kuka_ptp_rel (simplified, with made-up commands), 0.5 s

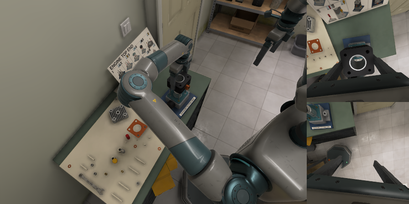R joints 159 -16 130 133 35 51 109, 354 -401 327, 0 0 -100, 0 -100 0, 128. L joints 110 10 -106 93 -71 78 90, 582 -33 213, 0 0 -100, 21 -98 0, 104. Torso joints 742. Base. Camera 168 412 988, 44 -27 -86, -62 -78 -6

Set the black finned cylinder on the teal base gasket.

R: PTP_REL {A1 0.03, A2 0.01, A3 -0.01, A4 0.06, A5 0.01, A6 -0.05, A7 -0.04}
L: PTP_REL {A1 -3.75, A2 -0.44, A3 -2.41, A4 0.94, A5 -3.97, A6 -3.45, A7 1.55}
L: GRIP(93.5)
